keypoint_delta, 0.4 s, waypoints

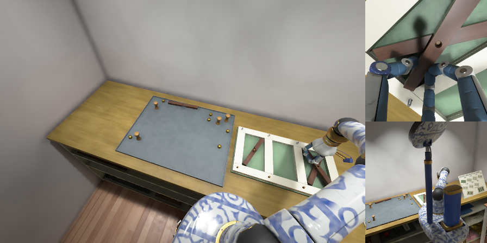R 661 733 350, 5 100 -6, -100 5 -6, 14, tips 0 -21 145, 5 10 140, -5 10 140. Base. Camera 773, 0 78 63, 100 0 0

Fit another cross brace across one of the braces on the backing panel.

R500511500505500501496500500t500531481i477479476m522480477 B500500500
